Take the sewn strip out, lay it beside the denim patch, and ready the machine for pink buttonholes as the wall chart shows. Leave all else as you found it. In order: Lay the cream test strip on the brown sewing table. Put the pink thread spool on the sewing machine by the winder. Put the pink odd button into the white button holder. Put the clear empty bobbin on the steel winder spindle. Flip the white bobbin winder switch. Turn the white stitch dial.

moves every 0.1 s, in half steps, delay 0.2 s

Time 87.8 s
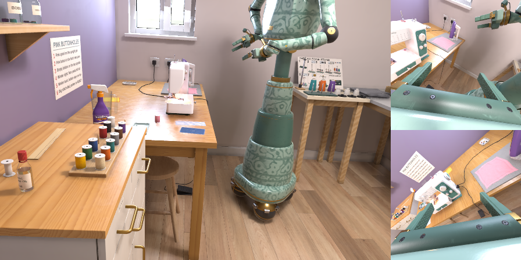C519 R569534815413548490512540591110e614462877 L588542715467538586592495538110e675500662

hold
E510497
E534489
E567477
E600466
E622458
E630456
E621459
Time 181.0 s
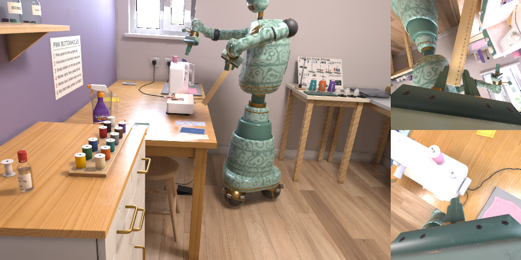C519 R487549791470591471431501572000e541514868 L551553687501553585414457528033e616496648

L496512550508476473500e498506499
L498514551507478475500e503508499
L498518551505478474500
L497522552505480476500
L497528552504482478500
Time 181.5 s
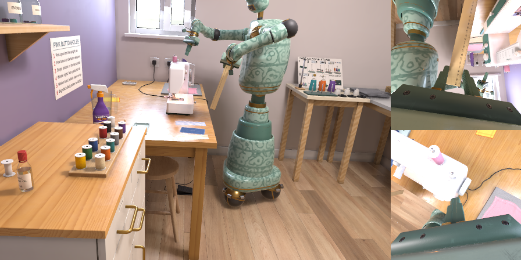C519 R487549791470591471431500572000e541514868 L550557700495548588402479506033e615497647

L497532552503482480500
L499540553504484482500
L501548554503488486500
L502562556502492490500
L502574558500494494500
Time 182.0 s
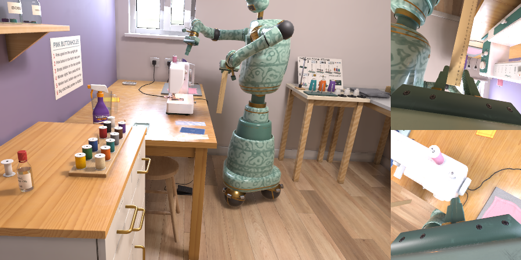C519 R487549791470591471431500572000e541514868 L549567714491545589400497491033e609500646

L502584558
L504590559
L503592561
L503592561499500502500
L503592561
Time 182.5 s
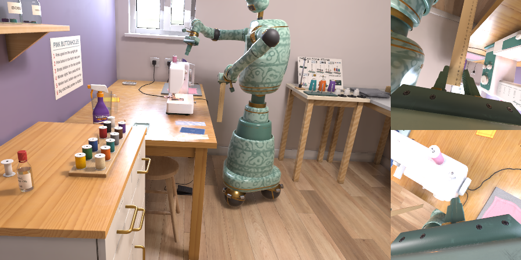C519 R487549791470591471431500572000e541514868 L549589730490545589401500488033e589512645

L505594560
L505594562
L502594563e449590545
L502592563e465590549
L503594561499498502500e478592554
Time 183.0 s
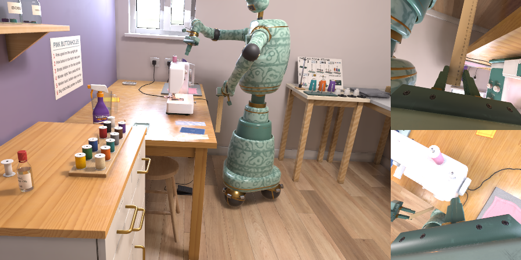C519 R487549791470591471431500572000e541514868 L550613746490545589401501489033e570533654

L501592560
L501592560
L500592562
L502586558
L501554537
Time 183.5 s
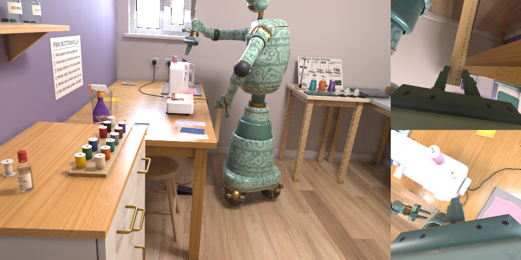C519 R487549791470591471431500572000e541514868 L550638762490544589401500489033e566557670

hold
hold
L501500498
L500500500
hold
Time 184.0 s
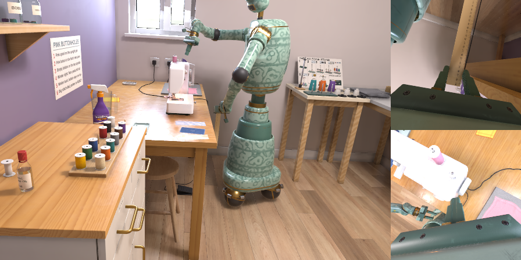C519 R487549791470591471431500572000e541514868 L550645767490545589401500488033e566563676

R502498501 L500500500
L500502500
Re498504499 L502506501e501508496
R500498500 L502510501e504514495
Re496508500 L500512500e504516495
Re496506500 L500514500e501516496
